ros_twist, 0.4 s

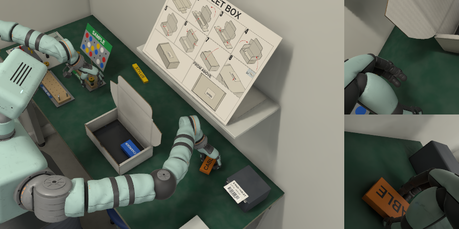R 676 -294 15, 0 0 -100, 40 -92 0, 35, tips 13 16 104, 18 63 105, 4 64 105. L 489 236 117, -7 3 -100, -92 38 8, 46, tips 13 -10 104, 18 -68 106, 3 -68 106. Base. Camera 11 -763 1216, 45 47 -76, 77 -63 6

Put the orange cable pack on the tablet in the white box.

right_twist: {linear: {x: -0.024, y: -0.001, z: 0.093}, angular: {x: 0.00, y: 0.00, z: 0.00}}
right_gripper: {position: 0.020}
right_thumb: {thumb_x: 0.000, thumb_y: 0.006, thumb_z: -0.003}
right_index: {index_x: 0.000, index_y: -0.007, index_z: -0.002}
right_middle: {middle_x: 0.000, middle_y: -0.007, middle_z: 0.000}
left_twist: {linear: {x: 0.000, y: 0.000, z: 0.000}, angular: {x: 0.00, y: 0.00, z: 0.00}}
left_gripper: {position: 0.045}
left_thumb: {thumb_x: 0.000, thumb_y: 0.000, thumb_z: 0.000}
left_index: {index_x: 0.000, index_y: 0.000, index_z: 0.000}
left_middle: {middle_x: 0.000, middle_y: 0.000, middle_z: 0.000}
cmd_vel: {linear: {x: 0.000, y: 0.000}, angular: {z: 0.000}}
